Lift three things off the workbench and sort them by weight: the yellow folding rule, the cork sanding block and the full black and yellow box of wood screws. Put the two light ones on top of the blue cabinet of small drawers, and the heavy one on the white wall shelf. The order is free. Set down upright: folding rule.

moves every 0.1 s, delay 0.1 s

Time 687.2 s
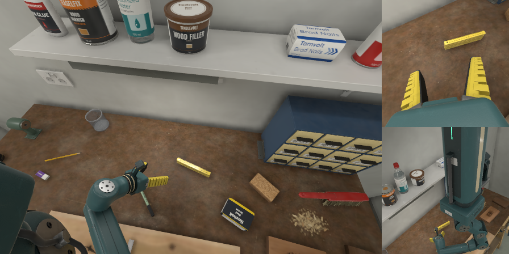C556 R465668309550570551582481445092e471625215

hold
B504500500
B514500500
B528500500
B542500500
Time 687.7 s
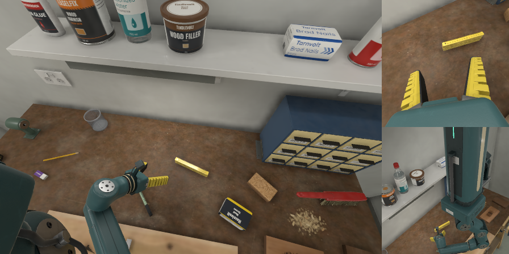C557 R467668304550569551581481445092e471624210

B551500500
B557500500
B559500500
B558500500
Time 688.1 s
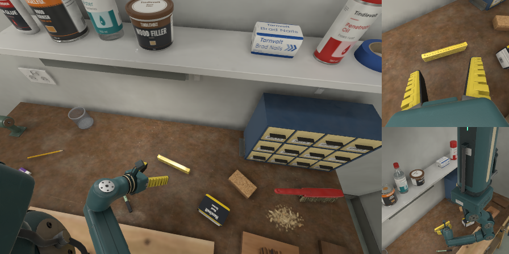C556 R469668308551569551581481445092e475624214

B553500500
B544500500
B532500500
B519500500
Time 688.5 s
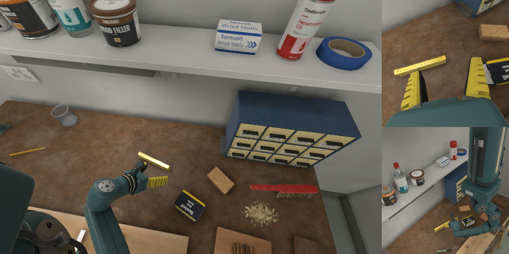C556 R468667301550569552582481446092e473623207

hold
hold
hold
hold
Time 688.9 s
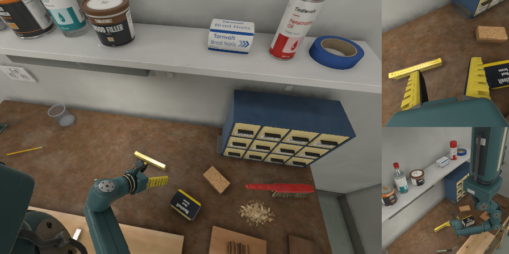C558 R467672304550570552582481446092e474628210

hold
R504500500503508504500
R509500501507517507500
R512500502510523510500
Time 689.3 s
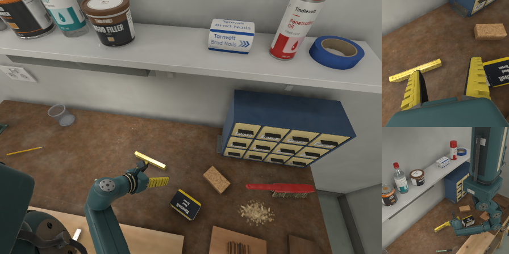C558 R468672304551570550578487439092e474629210

R514500502513528511500
R515500501514530511500
R514500502514530511500
R514500502515530510500
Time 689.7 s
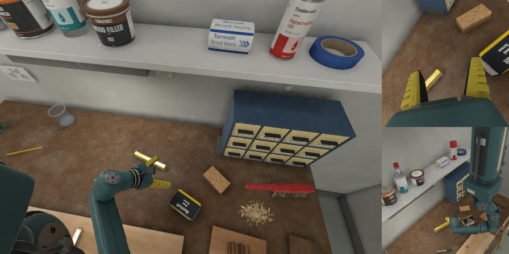C558 R475672305559570540545512412092e468631213

R514499502515530509500
R515500501515530508500
R515500501516530508500
R515500501516530507500
